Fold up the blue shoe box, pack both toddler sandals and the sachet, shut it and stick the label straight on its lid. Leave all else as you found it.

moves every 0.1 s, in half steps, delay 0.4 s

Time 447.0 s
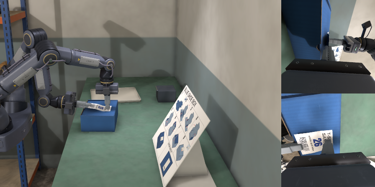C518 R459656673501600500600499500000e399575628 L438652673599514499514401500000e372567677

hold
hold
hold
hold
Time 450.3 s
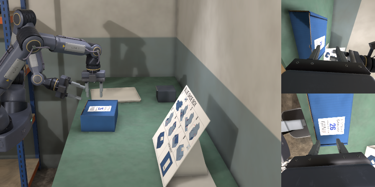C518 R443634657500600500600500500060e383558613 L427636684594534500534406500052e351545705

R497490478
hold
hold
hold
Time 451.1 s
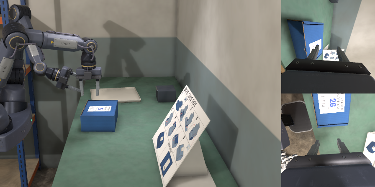C518 R442628641500600500600500500060e375554602 L427630689593537500537407500060e342542718

hold
hold
hold
hold
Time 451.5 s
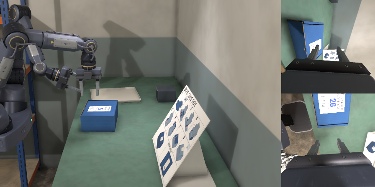C518 R442628641500600500600500500060e375554603 L427630689593537500537407500060e343542718

hold
hold
hold
hold
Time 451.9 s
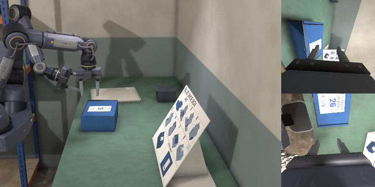C518 R442628641500600500600500500060e375554603 L427630689593537500537407500060e343542718

done
